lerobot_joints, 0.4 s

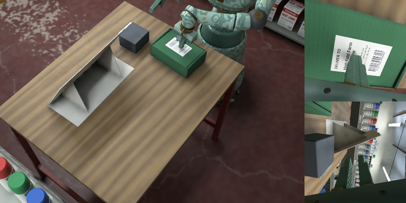R joints 54 57 -92 134 -13 -92 17, 478 -203 177, 99 6 -12, 10 33 94, 13. L joints 79 14 -81 80 102 -100 91, 525 17 98, 5 -12 -99, -7 -99 12, 0. Torso joints 311. Base. Camera 1593 639 1459, -44 -33 -84, -61 80 1
{"right_j1.pos": 54.2, "right_j2.pos": 57.2, "right_j3.pos": -92.3, "right_j4.pos": 133.8, "right_j5.pos": -12.8, "right_j6.pos": -91.9, "right_j7.pos": 17.5, "right_grip.pos": 12, "left_j1.pos": 78.8, "left_j2.pos": 14.2, "left_j3.pos": -81.2, "left_j4.pos": 80.2, "left_j5.pos": 101.8, "left_j6.pos": -99.5, "left_j7.pos": 90.9, "left_grip.pos": 0, "t1.pos": 311.4, "forward.pos": 0.0, "left.pos": 0.0, "turn_left.pos": 0.0}

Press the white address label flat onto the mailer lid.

{"right_j1.pos": 54.2, "right_j2.pos": 57.2, "right_j3.pos": -92.3, "right_j4.pos": 133.8, "right_j5.pos": -12.8, "right_j6.pos": -92.0, "right_j7.pos": 17.4, "right_grip.pos": 12, "left_j1.pos": 78.0, "left_j2.pos": 11.0, "left_j3.pos": -81.7, "left_j4.pos": 77.3, "left_j5.pos": 100.1, "left_j6.pos": -98.3, "left_j7.pos": 90.8, "left_grip.pos": 0, "t1.pos": 311.5, "forward.pos": 0.0, "left.pos": 0.1, "turn_left.pos": 0.0}
